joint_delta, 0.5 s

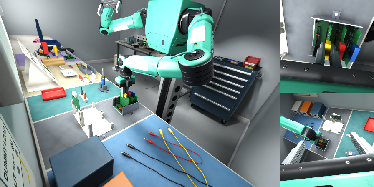R joints 62 45 -27 139 -97 88 43, 445 -125 534, 45 62 -64, 67 -71 -23, 110. L joints 64 41 -97 117 -120 78 2, 432 144 105, 0 0 -100, -98 -20 0, 11. Torso joints 800. Camera 732 740 505, -50 -71 -49, -85 51 13

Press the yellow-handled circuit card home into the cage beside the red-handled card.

R501499499497499500498500 L490498497488492491498489
